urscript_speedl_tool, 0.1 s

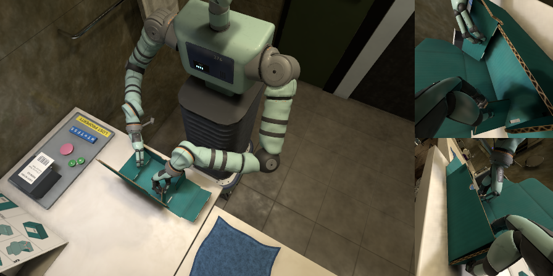R -302 904 413, -13 89 -44, 30 -39 -87, 54, tips 12 11 104, 18 74 105, 4 81 105. L -188 884 269, -1 84 -54, 100 -2 -5, 0, tips 13 -35 104, 18 -44 105, 5 -44 104. Base. Camera 1757, -2 87 49, 100 2 0

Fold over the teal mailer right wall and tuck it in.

speedl(in_tool([-0.003, 0.000, 0.010, -0.06, 0.04, -0.62]), a=5) # right
rq_move(109) # right
set_thumb([0.004, 0.014, -0.005]) # right
set_index([-0.002, -0.013, 0.000]) # right
set_middle([0.000, -0.015, 0.000]) # right
speedl(in_tool([0.000, 0.000, 0.000, 0.00, 0.00, 0.00]), a=5) # left
rq_move(255) # left
set_thumb([0.000, 0.000, 0.000]) # left
set_index([0.000, 0.000, 0.000]) # left
set_middle([0.000, 0.000, 0.000]) # left
set_base([0.000, 0.000, 0.00])
